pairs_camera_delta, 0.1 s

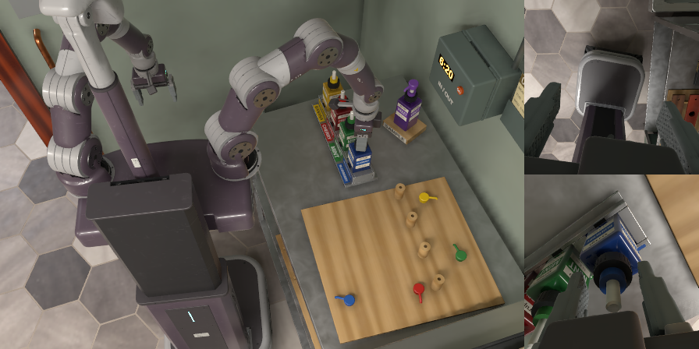R 291 -103 1634, 8 54 84, -16 83 -53, 50. L -322 -236 1724, 8 54 84, 99 -11 -2, 94. Base. Camera 1511, -8 -54 -84

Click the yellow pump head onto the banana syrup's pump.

R: position x=+3 y=-9 z=-18 rotation rx=+0.0 ry=-0.1 rz=-0.2 | L: position x=+0 y=+0 z=+0 | base forward=+0 left=+0 turn_left=+0.0
